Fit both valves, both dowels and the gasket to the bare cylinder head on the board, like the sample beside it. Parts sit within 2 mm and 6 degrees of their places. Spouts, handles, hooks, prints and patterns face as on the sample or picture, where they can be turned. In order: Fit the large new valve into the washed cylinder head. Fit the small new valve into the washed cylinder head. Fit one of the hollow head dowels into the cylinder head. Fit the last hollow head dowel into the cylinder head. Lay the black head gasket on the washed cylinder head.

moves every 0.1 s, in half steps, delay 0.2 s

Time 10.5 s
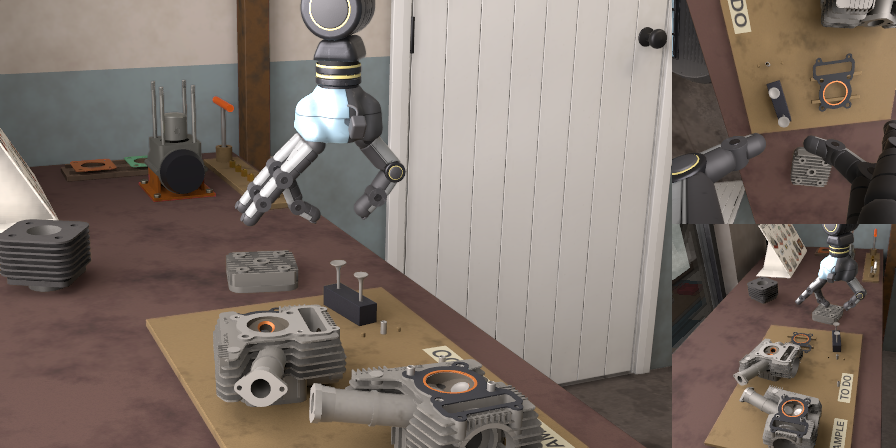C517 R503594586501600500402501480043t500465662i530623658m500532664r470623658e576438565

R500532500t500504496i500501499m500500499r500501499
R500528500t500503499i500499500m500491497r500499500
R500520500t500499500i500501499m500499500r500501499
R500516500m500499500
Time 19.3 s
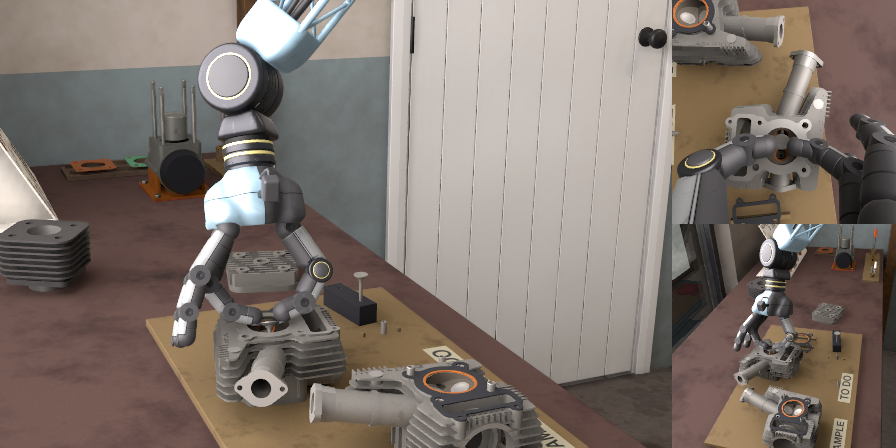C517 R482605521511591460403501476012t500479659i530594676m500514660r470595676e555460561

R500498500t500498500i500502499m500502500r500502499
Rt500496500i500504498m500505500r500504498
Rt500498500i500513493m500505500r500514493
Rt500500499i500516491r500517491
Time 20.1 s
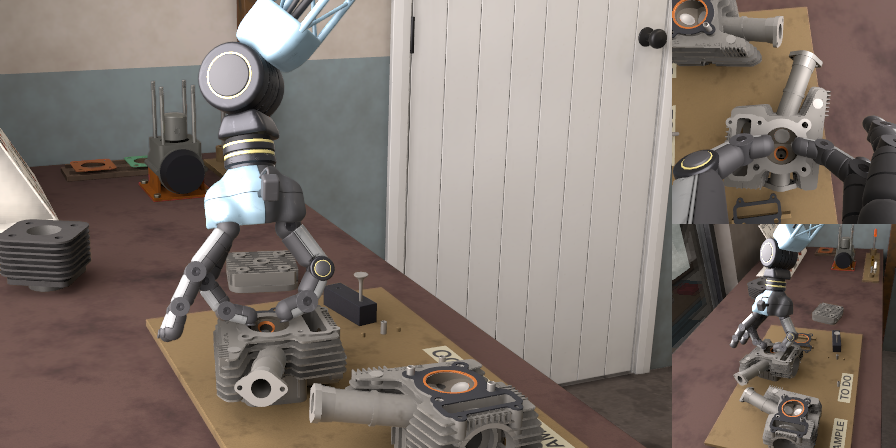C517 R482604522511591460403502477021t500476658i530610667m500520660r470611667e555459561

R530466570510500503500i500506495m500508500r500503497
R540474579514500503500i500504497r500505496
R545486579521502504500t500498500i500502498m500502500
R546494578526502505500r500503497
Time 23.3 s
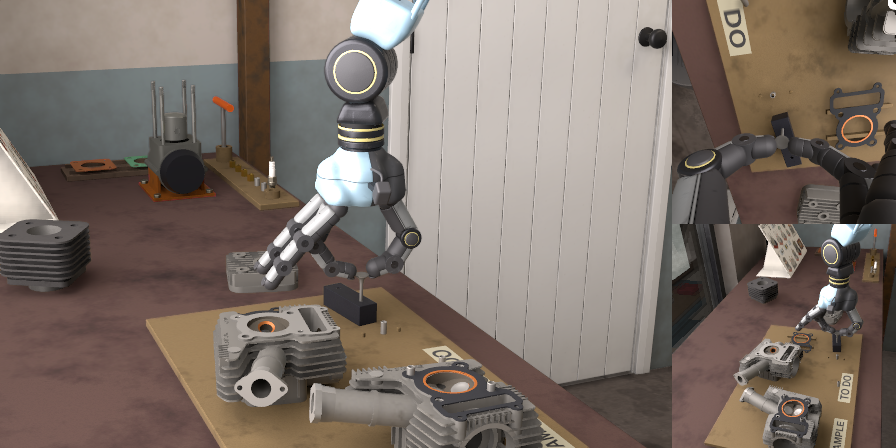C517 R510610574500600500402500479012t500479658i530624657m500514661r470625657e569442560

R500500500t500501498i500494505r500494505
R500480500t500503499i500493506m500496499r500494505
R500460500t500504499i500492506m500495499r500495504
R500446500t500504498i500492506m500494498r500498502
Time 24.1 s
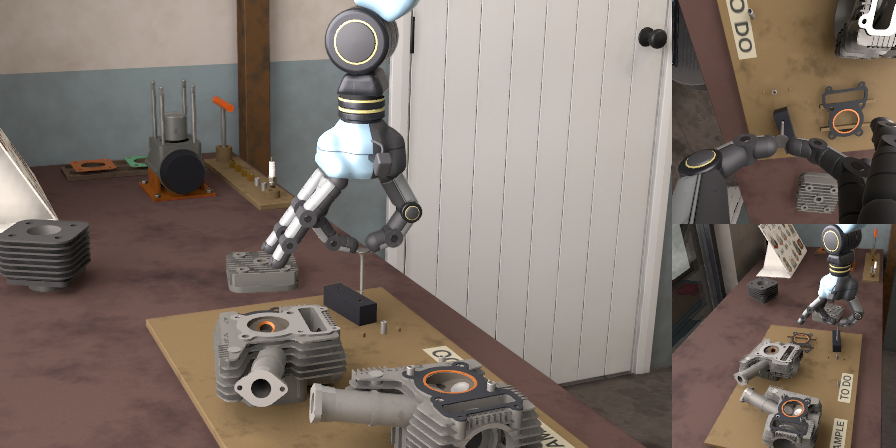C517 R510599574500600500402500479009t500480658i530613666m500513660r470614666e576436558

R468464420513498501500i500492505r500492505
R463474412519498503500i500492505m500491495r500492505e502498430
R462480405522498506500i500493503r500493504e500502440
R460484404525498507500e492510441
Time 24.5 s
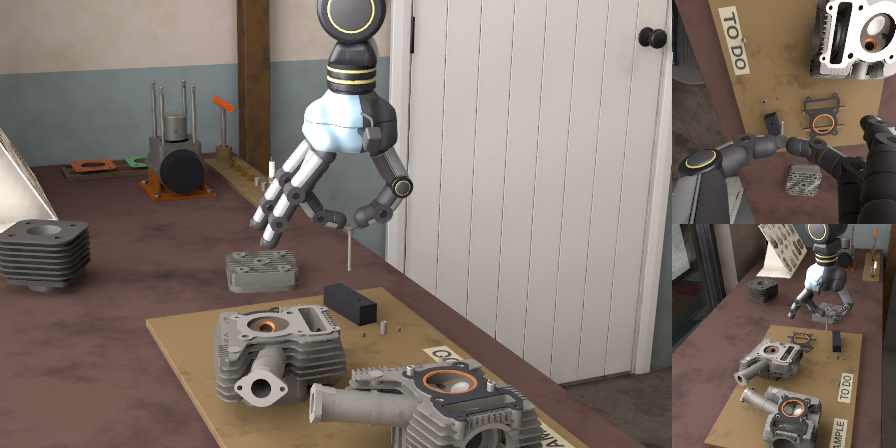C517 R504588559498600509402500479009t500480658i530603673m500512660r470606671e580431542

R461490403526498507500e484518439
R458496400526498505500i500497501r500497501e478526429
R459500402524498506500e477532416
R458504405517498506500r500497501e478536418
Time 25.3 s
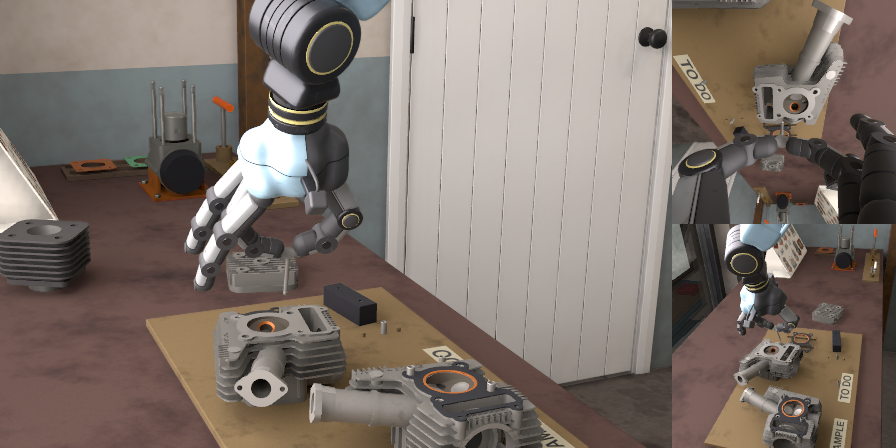C517 R487585521491592537403500477009t500480658i530595676m500512660r470598675e573441516

R494532507
R497522510
hold
hold
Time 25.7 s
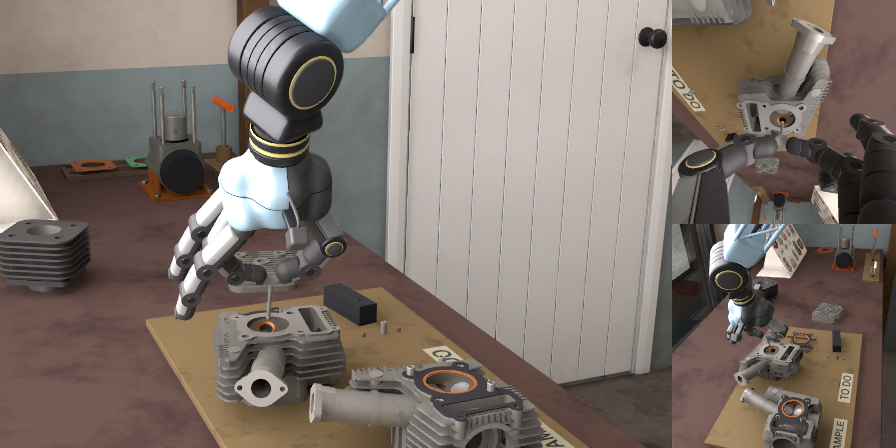C517 R483591517491591540403500477009t500480658i530595676m500512660r470595676e569447511

hold
hold
R499504503
R500506504
R499508507503500501500
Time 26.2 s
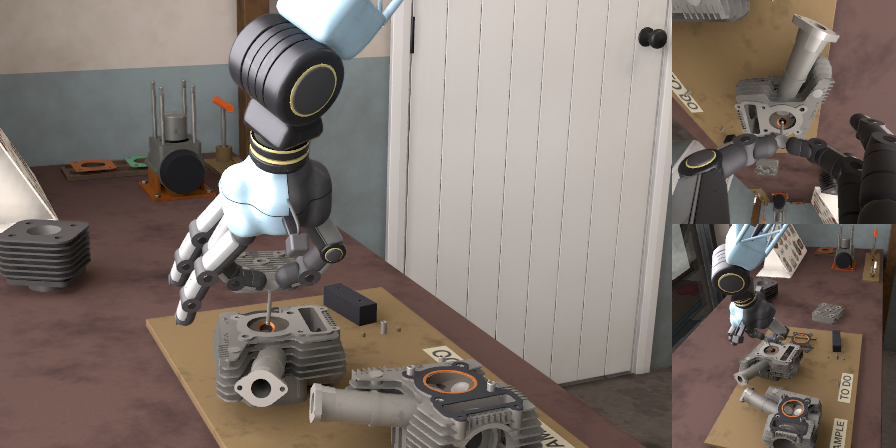C517 R483592517491591540403500477009t500480658i530594676m500512660r470595676e568447511

R499508507
R499508507
R499508507
R500508504
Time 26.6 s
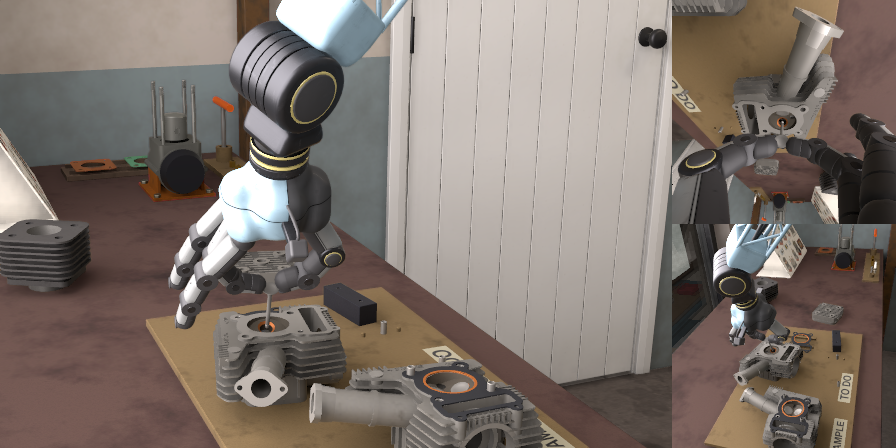C517 R483594519490591541403500477009t500480658i530594676m500512660r470595676e568449511

R499510503
R500510504
R499510507
R500510504
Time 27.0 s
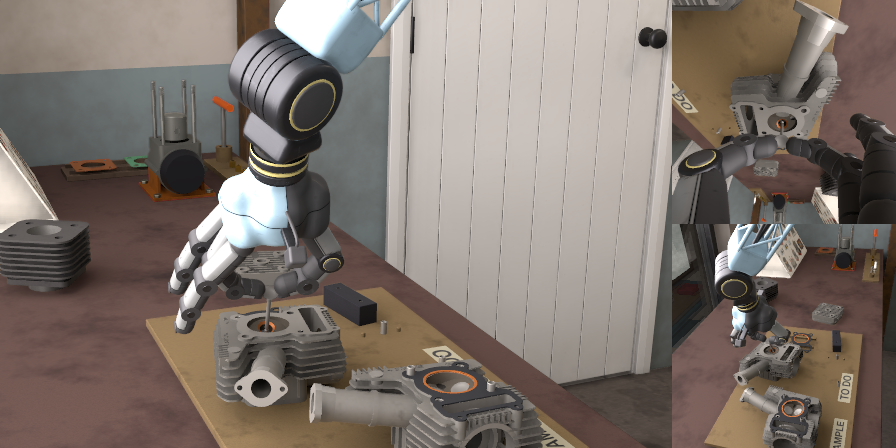C517 R483596520490591541403500477009t500480658i530594676m500512660r470595676e567450511

R499510503
R500508504
R500508504
R500510504
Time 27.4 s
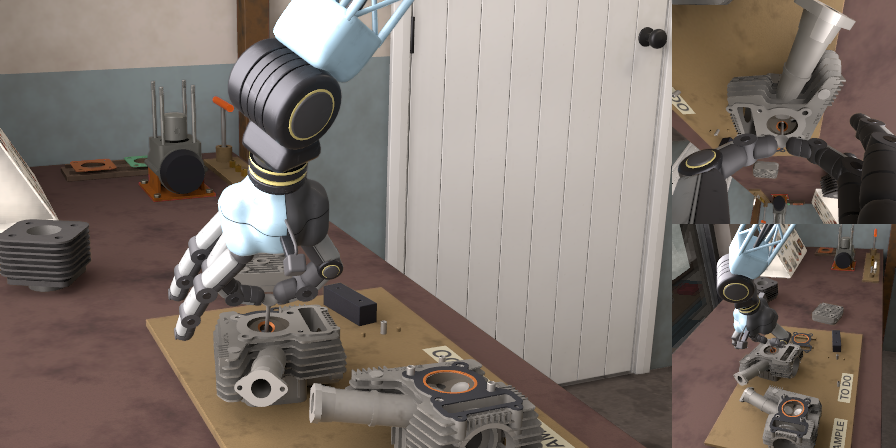C517 R482599521490591541403500477009t500480658i530594676m500512660r470595676e565451510

R500510504
R500508504
R500508504
R498510505
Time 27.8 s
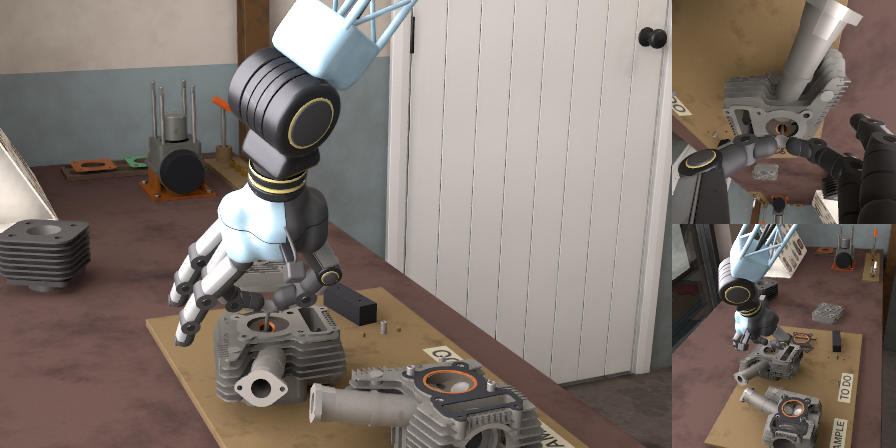C517 R482601522490591541403500477009t500480658i530594676m500512660r470595677e564452510

R498510505
R500510504
R500510504
R500510504
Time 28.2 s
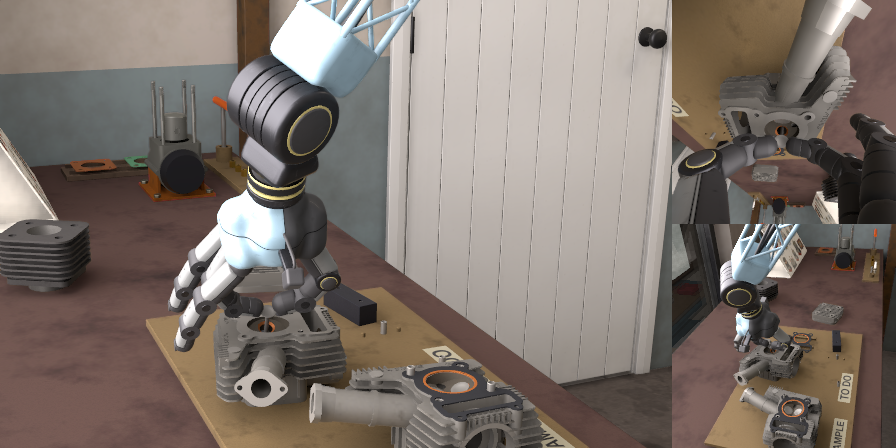C517 R482603523490591541403500477009t500480658i530594676m500512660r470595676e564453510

R500508504
R501506502
hold
R500500500
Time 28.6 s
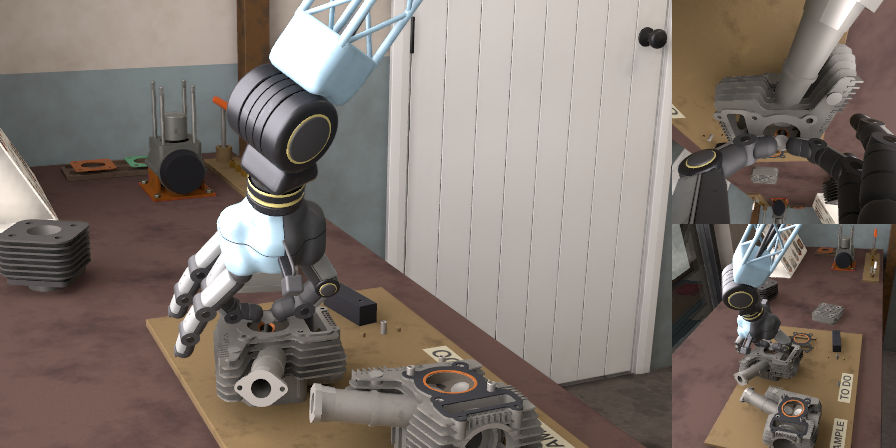C517 R482605524490591541403500477009t500480658i530594676m500512660r470595676e562454510

hold
Rt500505497m500492496
Rt500502499m500497498
Rt500499500m500501500
hold
Rm500501500
Rt500498500m500502500
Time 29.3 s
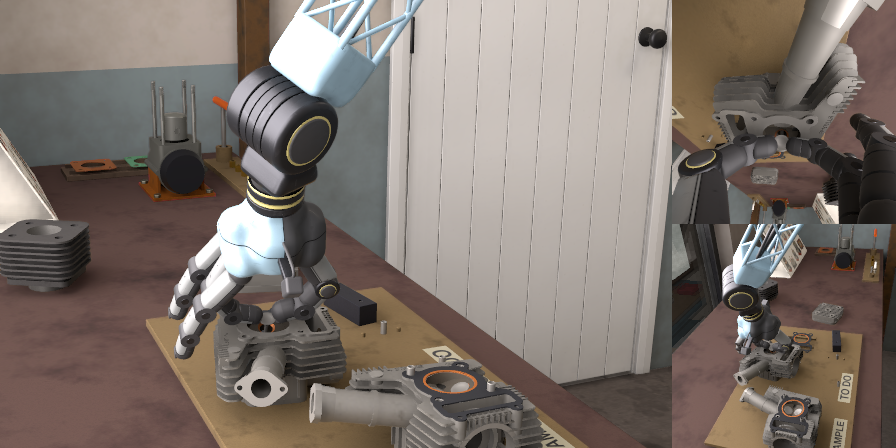C517 R482605524490591541403500477010t500479658i530594676m500513660r470595676e562454510

Rt500497500m500503500
Rt500495500i500507497m500507500r500507497
Rt500497500i500516492r500517491
Rt500499500i500517491r500521487
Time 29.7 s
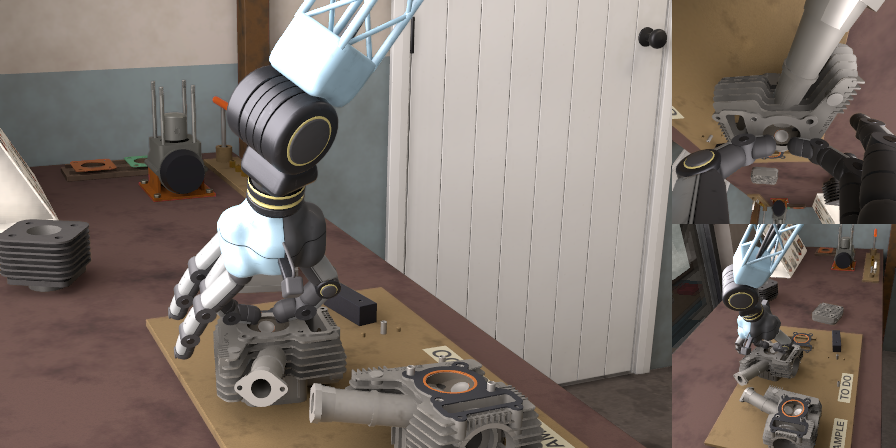C517 R482605524490591541403500477016t500477658i530595676m500516660r470596676e562454510

R500498500500502500500t500502500i500516490m500501500r500519487
R503486497t500499500i500515489m500503500r500514489
R509474494499504503500t500496500i500513490m500506500r500509492
R523470510497512508500t500496500r500506495
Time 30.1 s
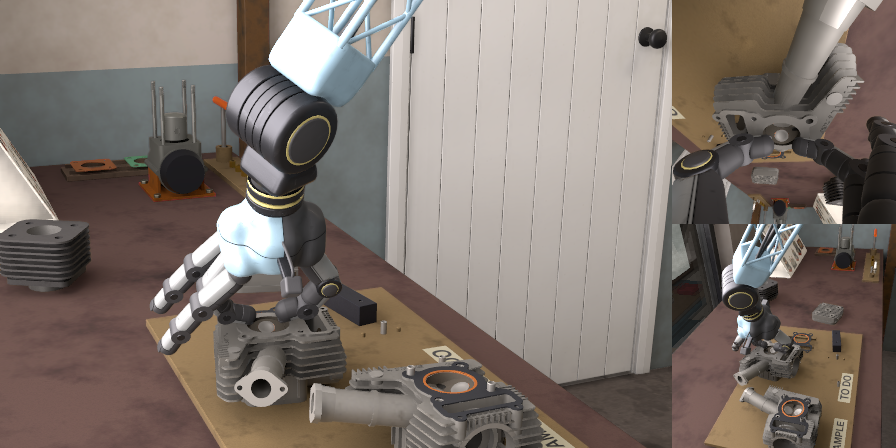C517 R482605524490591541403500478020t500476658i530613666m500520660r470617664e562454510

R537476535493522514500
R546484551489534522500i500502498
R547490554486546525500
R546496551485552527500
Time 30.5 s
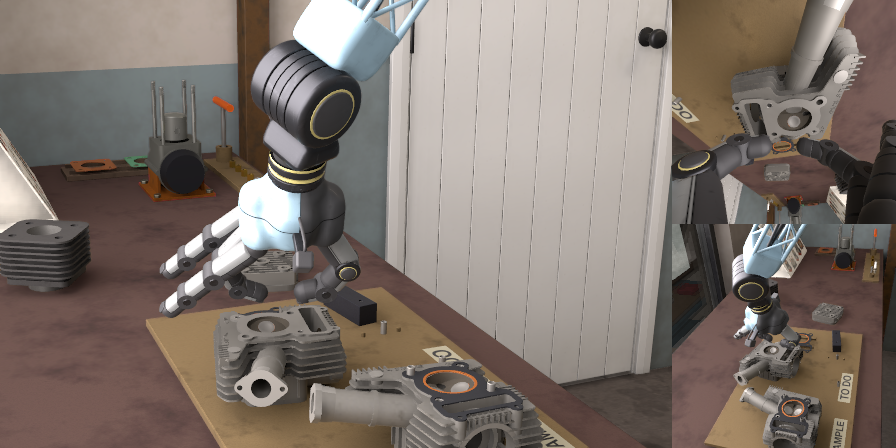C517 R488599528488591538401491490029t500473658i530624658m500526661r470625657e568448511

R540500546481556529500
R537502543480560530500
R533504541480560530500
R530506538477560529500
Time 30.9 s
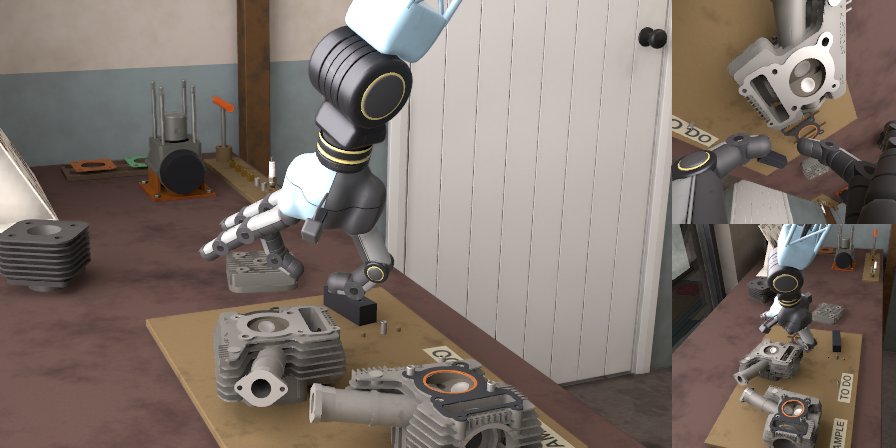C517 R498599539481593532412470538030t500472658i530625657m500526661r470625657e577440510

R529506536477560529500
R531508539476562527500
R532512537474562526500
R531514539471560524500
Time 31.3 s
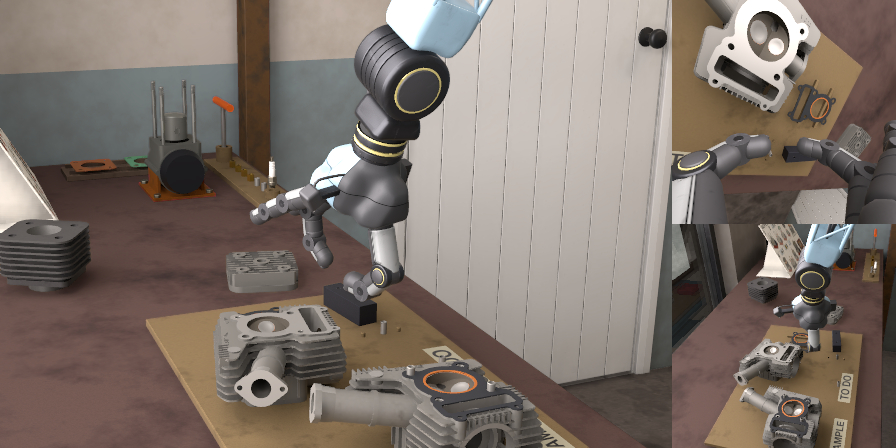C517 R504600546475593527442464573030t500472658i530625657m500526661r470625657e579438510

R532516541472558522500
R534522542473554519500
R534528542473550519500
R532540543476544516500e470510576
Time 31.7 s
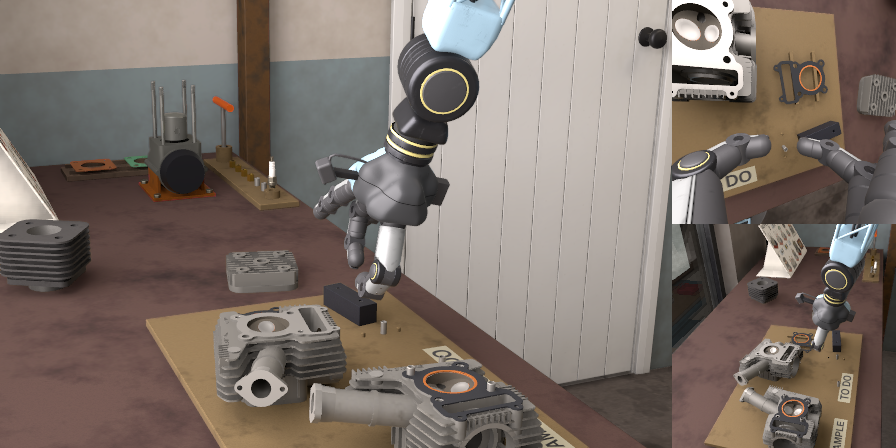C517 R511604556468593519493477597030t500472658i530625657m500526661r470625657e578436521

R530552538479538513500
R522554522484526509500
R509542512491514506500
R503524503496506501500
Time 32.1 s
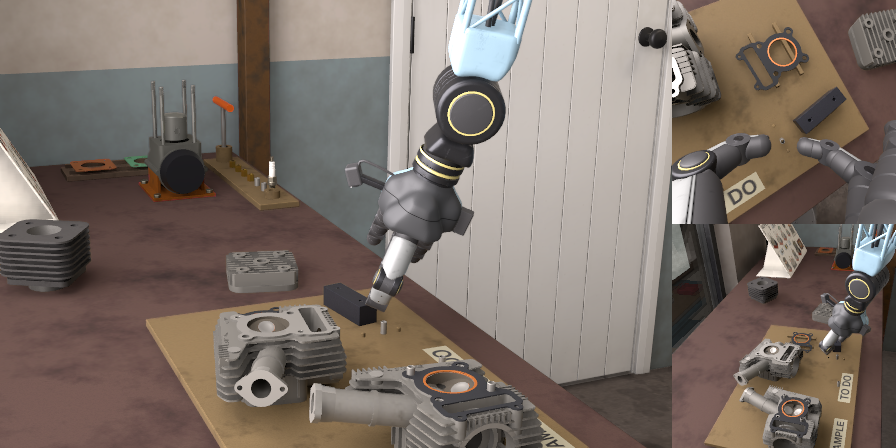C517 R517614563464592515522493597030t500472658i530625657m500526661r470625657e571440536

hold
hold
hold
R500510500t500502500m500498500
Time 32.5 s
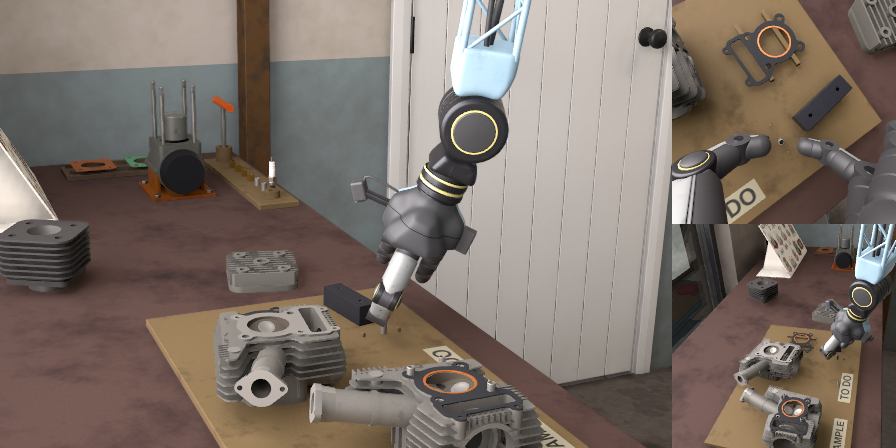C517 R518617563463592515525495597030t500472658i530625657m500526661r470625657e568442537

R499522498t500505500m500495500
R500526500t500506500m500494500
R500524500m500494500
R500516500m500494500
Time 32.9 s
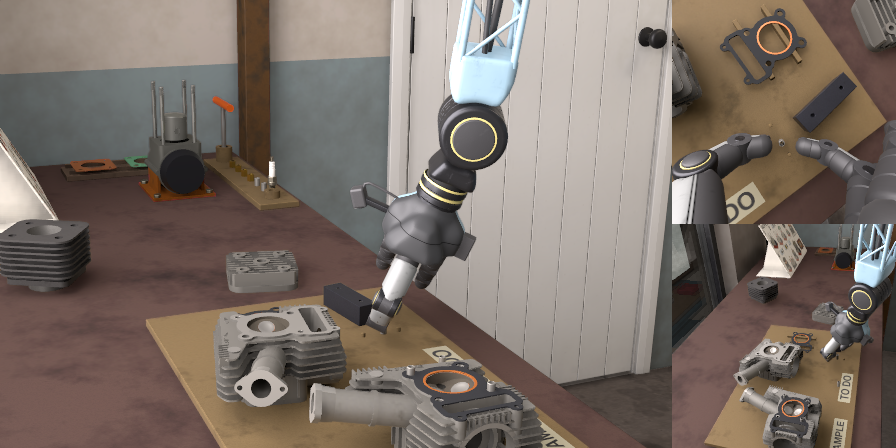C517 R518621563464592515525495597023t500476658i530625657m500522661r470625657e565445538

R500510500t500502500m500494500
Rt500503500m500494500
Rt500504500m500494500
R500500500t500504500m500494500
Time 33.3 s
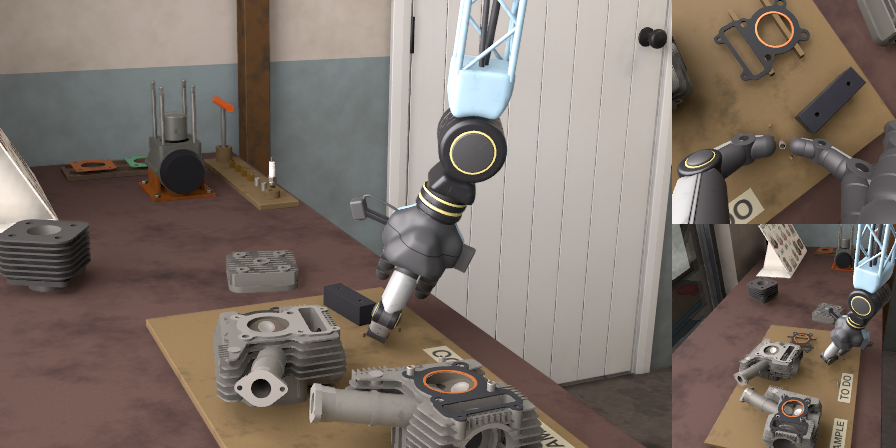C517 R518623563464592515525495597015t500478658i530625657m500516661r470625657e563447538

Rt500504499m500494499
Rt500505499m500494499
Rt500500499m500498499
Rt500502498i500497503m500496497r500498501
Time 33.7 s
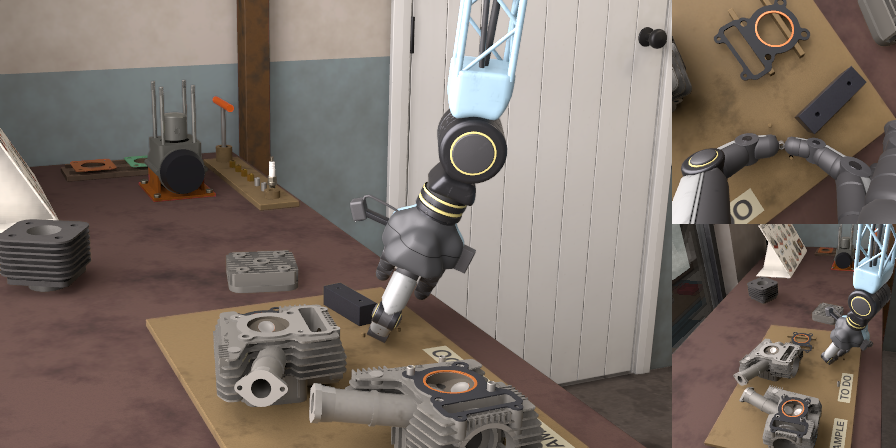C517 R518624563464592515525495597005t500482658i530625657m500510661r470625657e563447538

Rt500502498i500493506m500494496r500493506
Rt500503498i500493506r500492507
Rt500504498i500492506r500492506
Ri500492506r500492506
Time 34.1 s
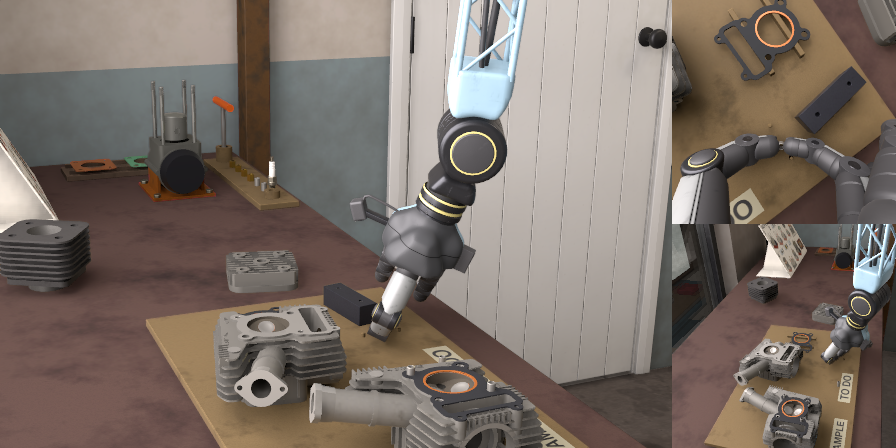C517 R518624563464592515525495597004t500482658i530620661m500509660r470620661e563447538

Ri500492506r500492506
R500498500t500504498i500492505m500493497r500492505
R500484500t500506497i500492505m500490495r500492505
R500468500i500492505r500495503
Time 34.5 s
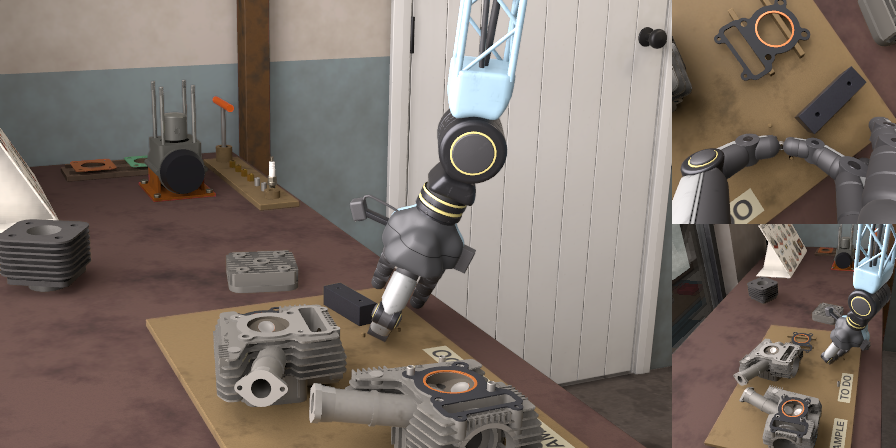C517 R518624563464592515525495597003t500482657i530612667m500509660r470612667e563447538

R500456500t500507497i500492505r500494503
R500452500i500492505r500494503
R500460500
R500472500m500490495r500495503
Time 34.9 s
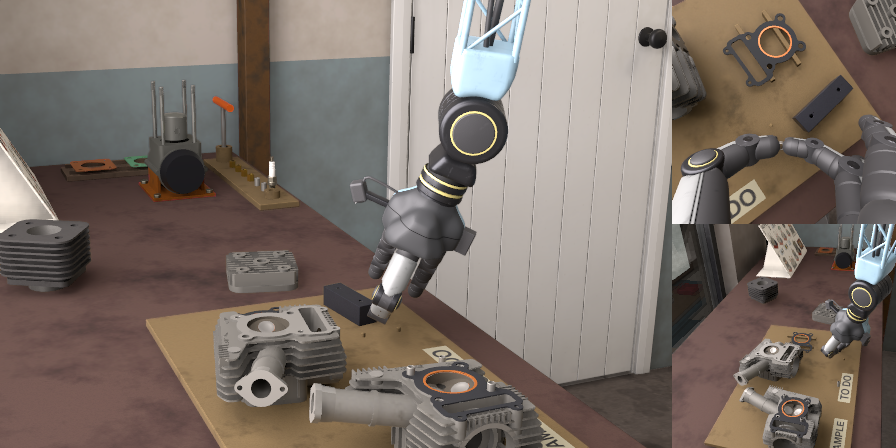C517 R517615563463592515525495597002t500483657i530601674m500509660r470602673e570440538

R500486500i500499500r500495502
hold
hold
Ri500498501r500498501
